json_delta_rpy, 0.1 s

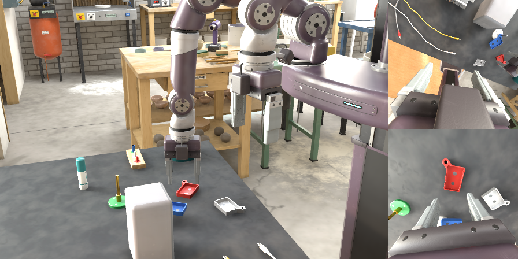R 404 -258 66, 0 2 -100, -85 52 1, 64. L 411 51 320, 0 0 -100, 0 -100 0, 94. Base. Camera 911 681 633, -47 -81 -37, -86 50 -1

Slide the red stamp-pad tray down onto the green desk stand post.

{"right": {"position": {"x": -3.3, "y": -4.9, "z": -5.6}, "rotation": {"roll": -0.1, "pitch": 0.1, "yaw": -5.3}}}
